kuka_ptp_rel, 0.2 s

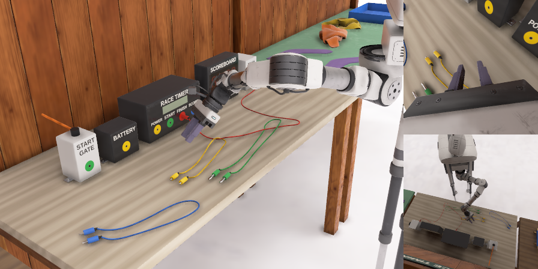R joints -49 110 109 112 122 74 -110, 826 63 76, 56 40 -73, 60 -80 2, 30. Torso joints 587. Base. Camera 400 1401 781, 24 -86 -45, -97 -25 -4

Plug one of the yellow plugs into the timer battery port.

PTP_REL {A1 -1.47, A2 -0.58, A3 0.72, A4 -3.08, A5 -2.72, A6 5.03, A7 -4.96}
